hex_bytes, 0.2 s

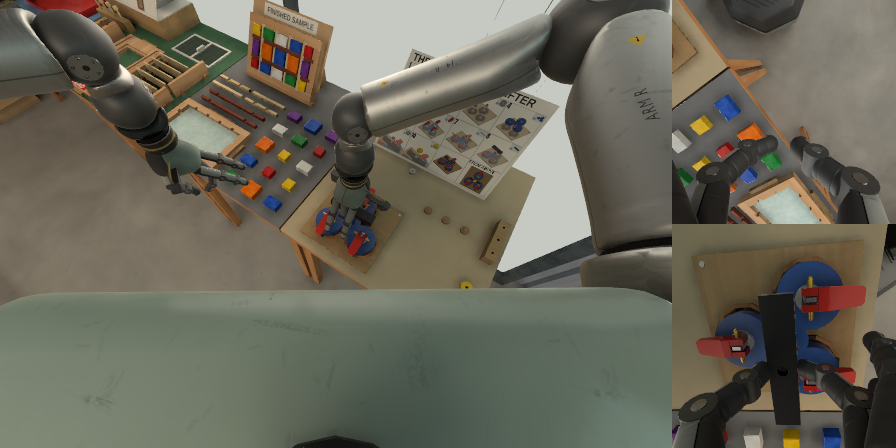R 45 601 329, 5 100 5, -56 7 -83, 20, tips 0 -20 144, 23 77 145, 0 18 146, -23 87 142. L -314 499 326, 0 100 0, -95 0 -31, 10, tips 0 15 145, 23 -102 129, 0 -13 146, -23 -102 129. Base. Camera 722, 0 91 42, 100 0 0

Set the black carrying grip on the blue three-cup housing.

7FE805837800800800F55800800800800800800800800800800800800800800800800800800EAA800800800800800800800800800800800800800800800
